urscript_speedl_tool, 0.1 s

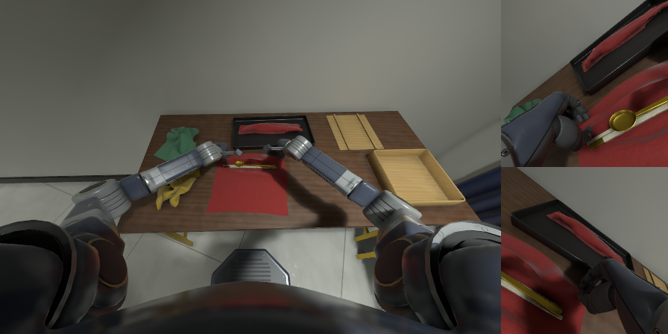R 138 648 474, -5 100 1, 0 -1 100, 0, tips 15 43 122, 21 56 124, 4 57 124, -12 53 121, -28 56 110. L -119 660 465, 6 100 2, 0 2 -100, 15, tips 16 -35 123, 21 -63 124, 4 -66 124, -12 -62 122, -28 -64 110. Base. Head 0 57. Camera 673, 0 84 54, 100 0 0

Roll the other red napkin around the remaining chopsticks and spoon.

speedl(in_tool([0.000, 0.000, 0.000, 0.00, 0.00, 0.00]), a=5) # right
rq_move(255) # right
set_thumb([0.000, 0.000, 0.000]) # right
set_index([0.000, 0.000, 0.000]) # right
set_middle([0.000, 0.000, 0.000]) # right
set_ring([0.000, 0.000, 0.000]) # right
set_little([0.000, 0.000, 0.000]) # right
speedl(in_tool([0.006, 0.008, 0.002, 0.00, 0.00, 0.00]), a=5) # left
rq_move(202) # left
set_thumb([-0.009, 0.031, 0.001]) # left
set_index([0.000, -0.010, 0.000]) # left
set_middle([0.000, 0.000, 0.000]) # left
set_ring([0.000, -0.016, 0.000]) # left
set_little([-0.001, -0.031, 0.000]) # left
set_base([0.000, 0.000, 0.00])
set_head([0.00, 0.00])
